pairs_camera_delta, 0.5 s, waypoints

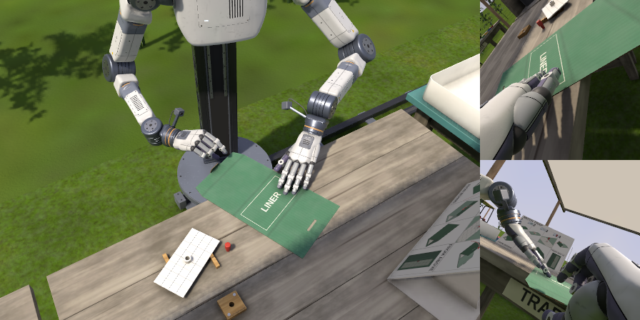R -63 -20 1250, 79 58 21, 44 -30 -84, 25, tips 15 19 125, 15 75 125, 6 43 74, -10 40 66, -21 39 60. L 167 41 1243, -5 75 66, 46 -57 68, 31, tips 55 -104 74, 27 -145 95, 4 -153 102, -17 -145 98, -39 -121 88. Base. Camera 923, -1 -67 -74

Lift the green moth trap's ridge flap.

R: position x=+14 y=+9 z=-9 rotation rx=+0.5 ry=-0.3 rz=-0.5 thumb thumb_x=+0 thumb_y=+1 thumb_z=-1 middle middle_x=+0 middle_y=+0 middle_z=+0 ring ring_x=+0 ring_y=+0 ring_z=+0 little little_x=+0 little_y=+0 little_z=+0 | L: position x=+0 y=+2 z=+6 rotation rx=+1.9 ry=+0.9 rz=-0.2 grip=-15 thumb thumb_x=+0 thumb_y=+0 thumb_z=+0 index index_x=+0 index_y=+0 index_z=+1 middle middle_x=+5 middle_y=+11 middle_z=+11 ring ring_x=+0 ring_y=+0 ring_z=+0 little little_x=+0 little_y=+1 little_z=+0 | base forward=+0 left=+0 turn_left=+0.0
